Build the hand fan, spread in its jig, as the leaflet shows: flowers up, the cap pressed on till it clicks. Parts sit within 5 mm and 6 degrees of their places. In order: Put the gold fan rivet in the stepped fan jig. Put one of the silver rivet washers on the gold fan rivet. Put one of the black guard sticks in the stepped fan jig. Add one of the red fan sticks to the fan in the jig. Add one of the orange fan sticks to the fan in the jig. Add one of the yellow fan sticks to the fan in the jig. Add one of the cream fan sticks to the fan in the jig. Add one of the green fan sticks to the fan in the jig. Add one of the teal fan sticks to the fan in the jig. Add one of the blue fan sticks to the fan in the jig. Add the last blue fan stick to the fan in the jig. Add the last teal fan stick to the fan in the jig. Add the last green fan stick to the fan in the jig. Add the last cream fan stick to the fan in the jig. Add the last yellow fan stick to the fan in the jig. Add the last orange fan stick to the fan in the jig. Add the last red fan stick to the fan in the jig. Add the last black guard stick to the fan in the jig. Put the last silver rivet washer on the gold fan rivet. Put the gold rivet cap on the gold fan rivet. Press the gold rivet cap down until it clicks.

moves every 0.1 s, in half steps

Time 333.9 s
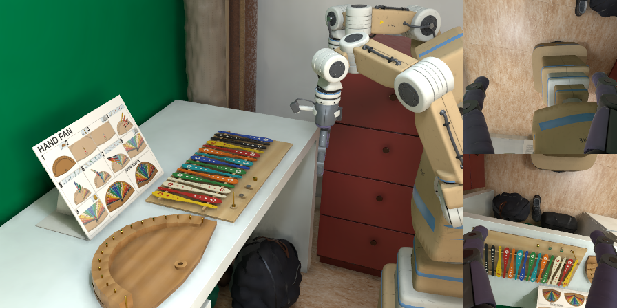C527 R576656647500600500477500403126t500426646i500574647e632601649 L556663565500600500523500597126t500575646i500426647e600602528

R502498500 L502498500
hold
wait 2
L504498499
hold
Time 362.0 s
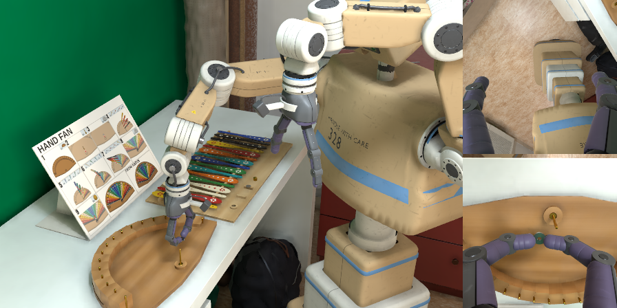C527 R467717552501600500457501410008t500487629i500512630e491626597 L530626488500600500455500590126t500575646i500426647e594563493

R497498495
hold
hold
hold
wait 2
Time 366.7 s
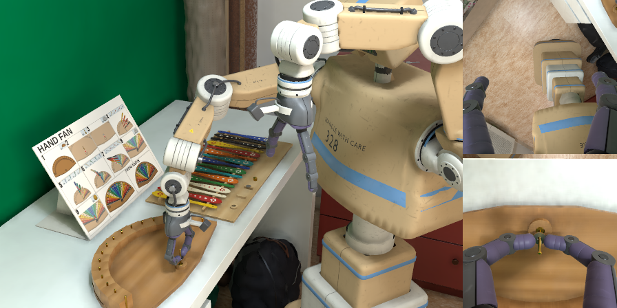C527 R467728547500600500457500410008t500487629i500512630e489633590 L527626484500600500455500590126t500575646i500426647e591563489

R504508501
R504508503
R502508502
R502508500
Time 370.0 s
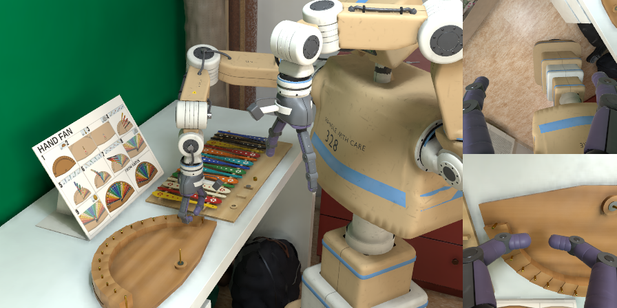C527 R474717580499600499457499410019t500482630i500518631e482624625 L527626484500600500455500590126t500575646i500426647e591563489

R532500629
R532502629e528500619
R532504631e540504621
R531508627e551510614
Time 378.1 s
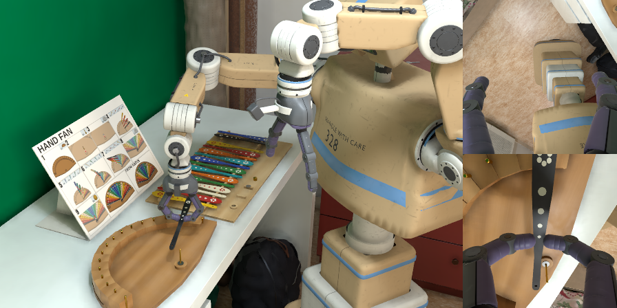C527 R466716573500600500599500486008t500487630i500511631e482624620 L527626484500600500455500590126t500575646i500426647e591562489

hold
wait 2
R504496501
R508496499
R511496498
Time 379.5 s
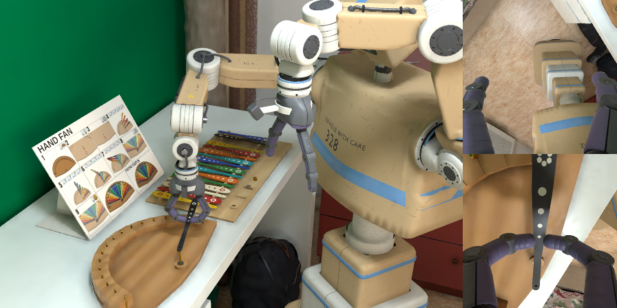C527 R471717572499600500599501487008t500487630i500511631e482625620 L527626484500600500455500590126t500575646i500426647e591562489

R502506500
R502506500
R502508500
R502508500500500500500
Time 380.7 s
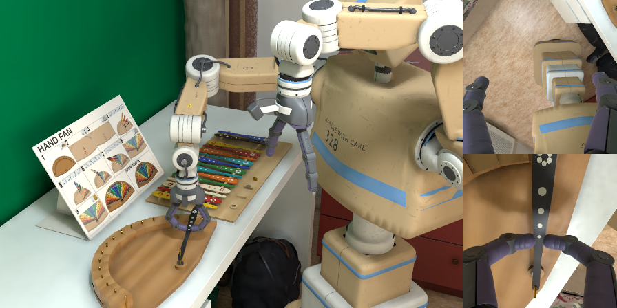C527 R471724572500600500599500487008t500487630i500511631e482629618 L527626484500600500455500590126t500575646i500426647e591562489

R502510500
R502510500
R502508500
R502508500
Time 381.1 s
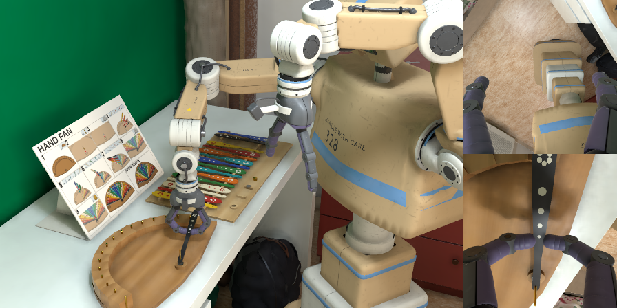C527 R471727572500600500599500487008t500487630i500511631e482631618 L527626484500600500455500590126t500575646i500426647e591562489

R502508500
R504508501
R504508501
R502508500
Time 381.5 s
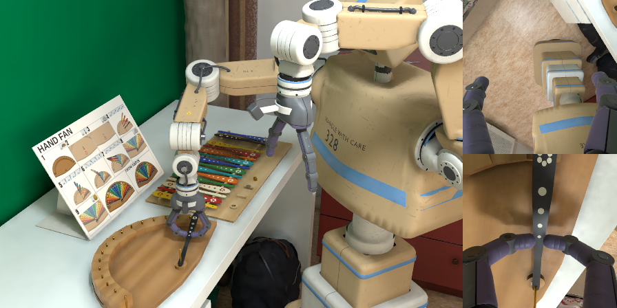C527 R471729572500600500599500487008t500487630i500511631e482632618 L527626484500600500455500590126t500575646i500426647e591562489

R502508500
R502506500
R502502500
hold
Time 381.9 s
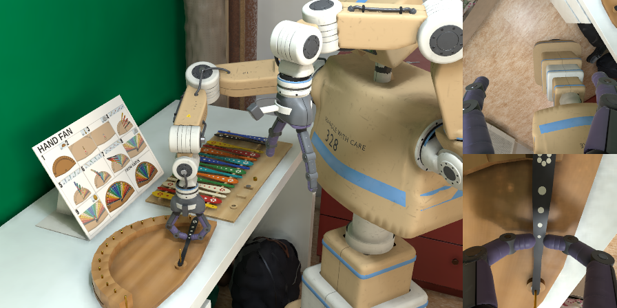C527 R471731572500600500599500487008t500487630i500511631e482633617 L527626484500600500455500590126t500575646i500426647e591562489

hold
Rt500505497i500493497
Rt500502499i500498499
Rt500499500i500501500
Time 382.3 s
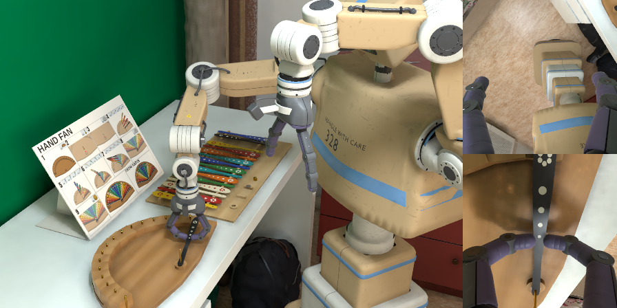C527 R471731572500600500599500487008t500487630i500512631e482633617 L527626484500600500455500590126t500575646i500426647e591562489

Rt500496500i500503500
Rt500494500i500505500
R502498498t500496500i500505500
hold
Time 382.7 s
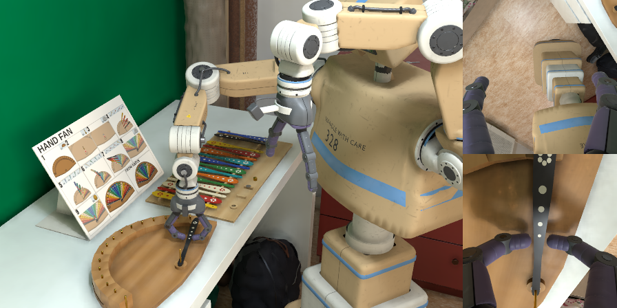C527 R471731572500600500599500487018t500482630i500516631e482634617 L527626484500600500455500590126t500575646i500426647e591562489

Ri500502500
R504496501
R504490501
R502484502500502500500
R500478512500512500500
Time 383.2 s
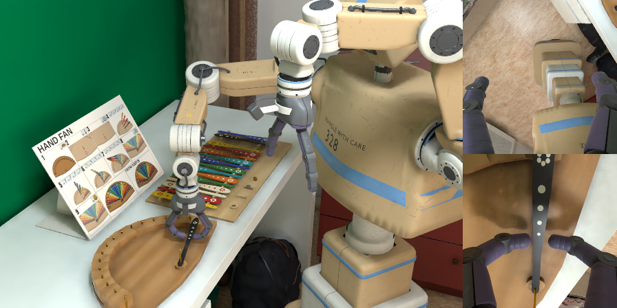C527 R471730572500600500599500487019t500482630i500517631e482633618 L527626484500600500455500590126t500575646i500426647e591562489

R501472529500524500500
R499468553500546500500e498480548
R499470575500566498500
R498478595500582498500
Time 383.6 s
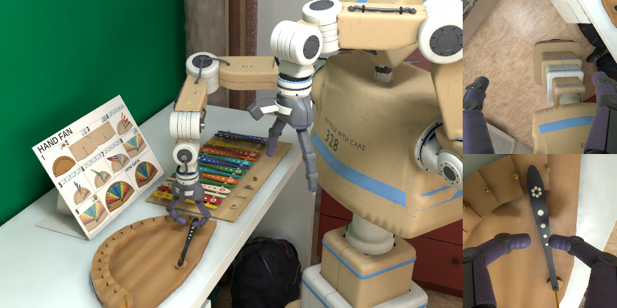C527 R470724582500600500590500457019t500482630i500517631e482629629 L527626484500600500455500590126t500575646i500426647e591562489

R498484607500594498500
R497492609502598498500
R497498611502598500500
R497504609502598500500
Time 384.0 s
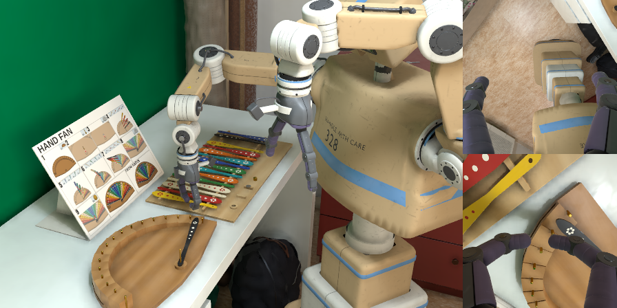C527 R469723606500600500539500408019t500482630i500517631e487631651 L527626484500600500455500590126t500575646i500426647e591563489

R497506609500598500500
R499506597500586500500
R499506587502576500500
R500504559502554500500
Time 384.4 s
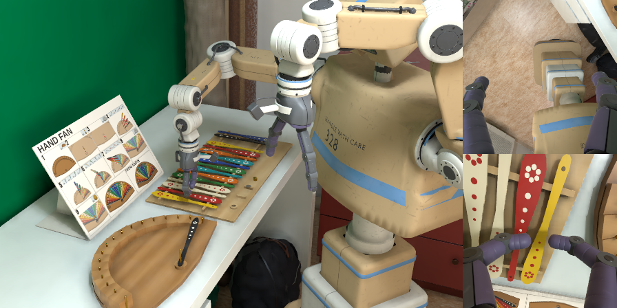C527 R468725627500600500476500403019t500482630i500517631e496633667 L527626485500600500455500590126t500575646i500426647e591563489

R499502538500536500500
R501500516500516500500
R503498505
hold
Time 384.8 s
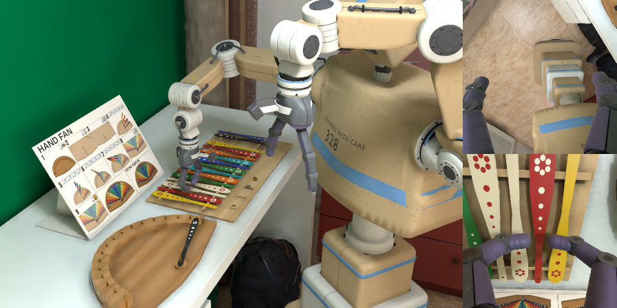C527 R468725632500600500460500408019t500482630i500517631e498633670 L527626484500600500455500590126t500575646i500426647e591563489

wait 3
R502496498
R503496496
hold
hold
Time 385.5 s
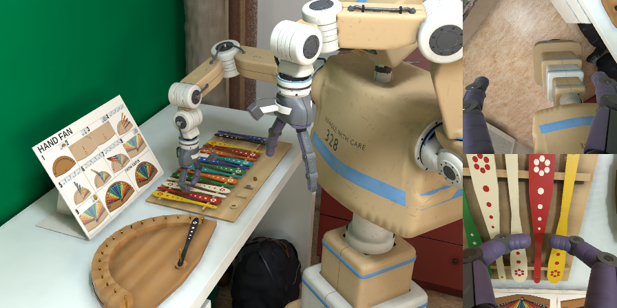C527 R468725632500600500460500408019t500482630i500517631e498633670 L527626484500600500455500590126t500575646i500426647e591563489

hold
R502502500e495496495
R502510500
R502516500
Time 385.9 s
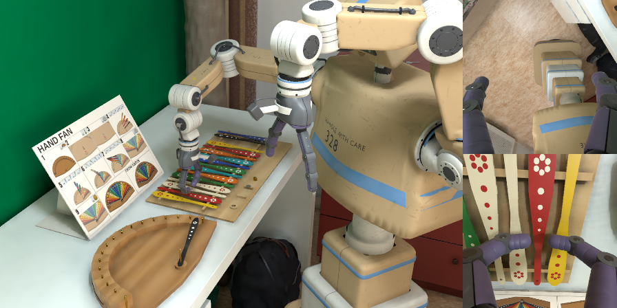C527 R468727632500600500460500408019t500482630i500517631e498633669 L527626484500600500455500590126t500575646i500426647e591563489

R502520500
R502520500
R502518500
R502512498
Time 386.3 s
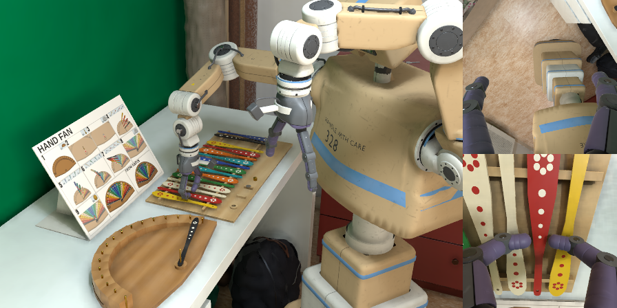C527 R468732632501600500460500408019t500482630i500517631e497635668 L527626484500600500455500590126t500575646i500426647e591563489

R502508498
hold
hold
hold
R504502503t500505501i500496501
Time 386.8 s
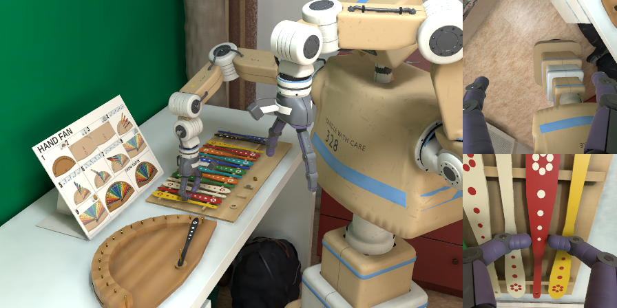C527 R468733632500600500460500408018t500482630i500517630e497635668 L527626484500600500455500590126t500575646i500426647e591563489

hold
Ri500496501
Rt500499500i500499500
Rt500501499i500496498
Rt500502498i500495497
R504498501i500495498
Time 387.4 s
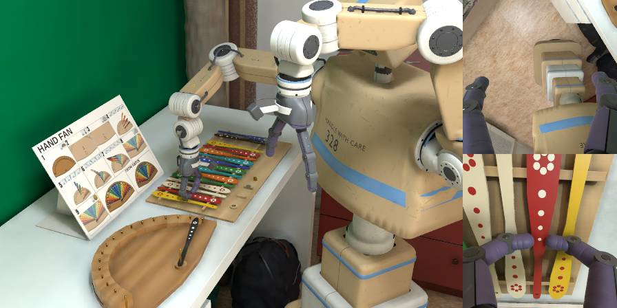C527 R468733632500600500460500408012t500485629i500514630e497635668 L527626484500600500455500590126t500575646i500426647e590563489

R504490501
R502478490500490500500
R500464476500478500500
R497454457502460500500
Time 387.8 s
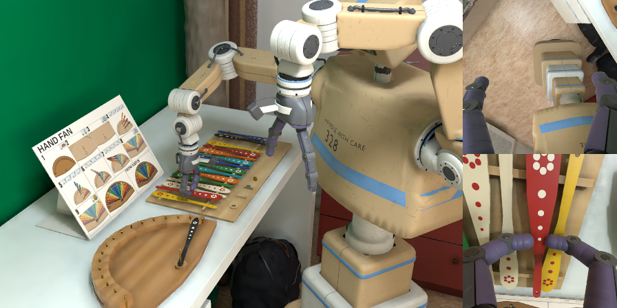C527 R468728629500600500471500404012t500485629i500514630e497634668 L527626484500600500455500590126t500575646i500426647e591563489

R496448440502444500500
R493450422500426500500
R493456410500414500500e457466430
R492468405500410500500e459464418
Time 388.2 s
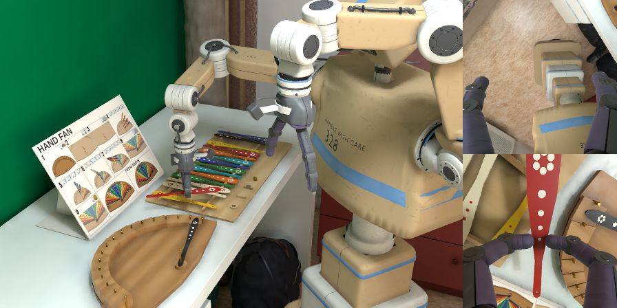C527 R466719612500600500527500404012t500485629i500514630e490629657 L527626484500600500455500590126t500575646i500426647e591563489

R492478405500410500500e464468413
R492488405500410498500
R492494405500408500500
R492500405500408500500
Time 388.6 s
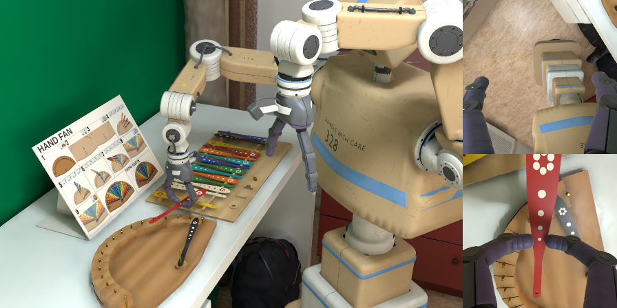C527 R464717592500600501582500442012t500485629i500514630e483624638 L527626484500600500455500590126t500575646i500426647e591563489

R493502410498412500500
R494502418498420500500
R496500432500434502500
R498500451500452502500
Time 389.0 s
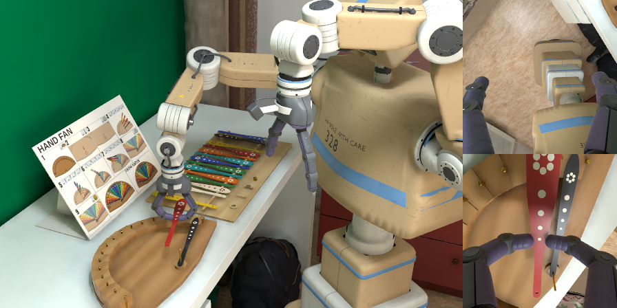C527 R462718575501600501600499493012t500485629i500514630e482624620 L527626484500600500455500590126t500575646i500426647e591563489

R499500471500472502500
R500498486498486502500
hold
hold
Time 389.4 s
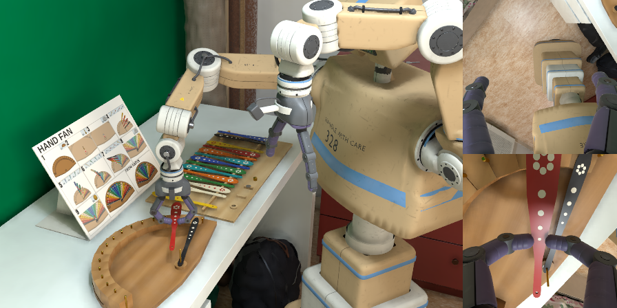C527 R462718573500600500600500503012t500485629i500514630e482624616 L527626484500600500455500590126t500575646i500426647e591563489

hold
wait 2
R504498503
hold
hold
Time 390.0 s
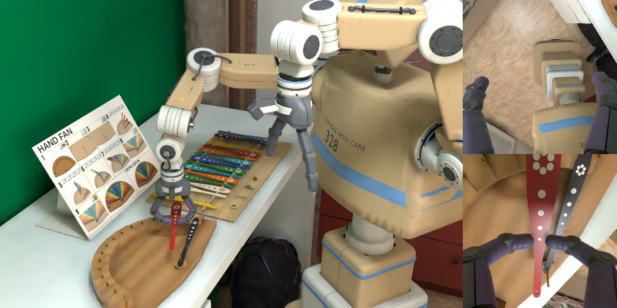C527 R462719573500600500600500502012t500485629i500514630e482624617 L527626484500600500455500590126t500575646i500426647e591563489

hold
R506496501
R510498500
R512498500
R514498500
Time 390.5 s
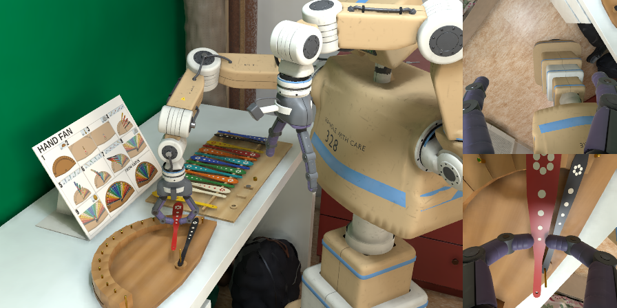C527 R463719573500600500600500502012t500485629i500514630e482624617 L527626484500600500455500590126t500575646i500426647e591563489

R514498500
R514500500
R514500502
R514500500
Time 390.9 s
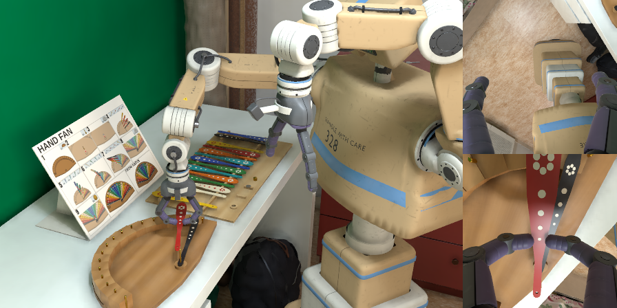C527 R465719573500600500600500502012t500485629i500514630e482624618 L527626484500600500455500590126t500575646i500426647e591563489

R512500500
R506502501
R504504501
R502504500
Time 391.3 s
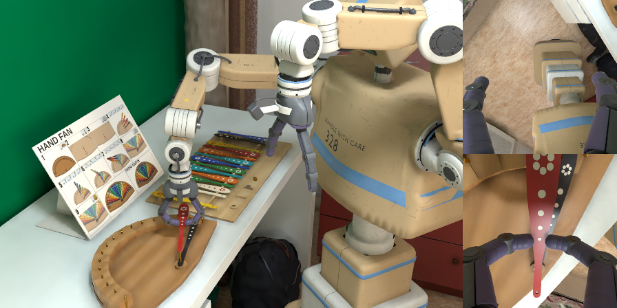C527 R467720573500600500600500502012t500485629i500514630e482625619 L527626484500600500455500590126t500575646i500426647e591563489

R502506500
R502508500
R504508501
R504508501
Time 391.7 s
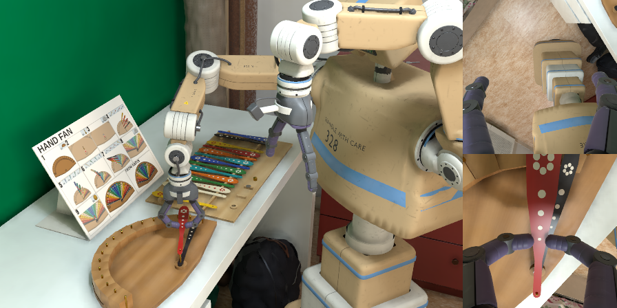C527 R467722573500600500600500502012t500485629i500514630e482626618 L527626484500600500455500590126t500575646i500426647e591563489

R502508500
R502508500
R502508500
R502508498
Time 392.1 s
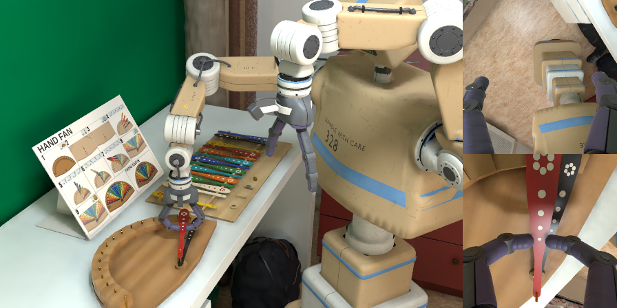C527 R467725573500600500600500502012t500485629i500514630e482628618 L527626484500600500455500590126t500575646i500426647e591563489

R502510498
R504510501
R504508501
R502508500
